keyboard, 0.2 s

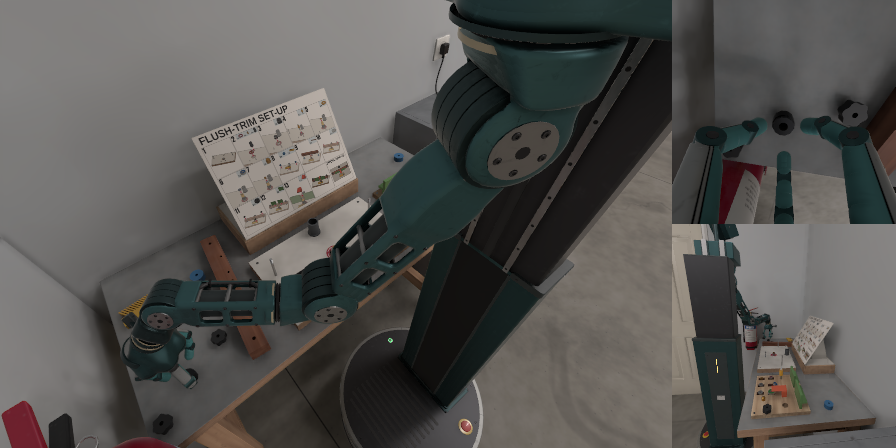R -361 672 225, 0 100 0, 93 0 37, 46, tips 0 -32 153, 27 15 152, -27 16 152. Base. Camera 709, -3 72 69, 100 5 0

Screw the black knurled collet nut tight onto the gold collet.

> x1
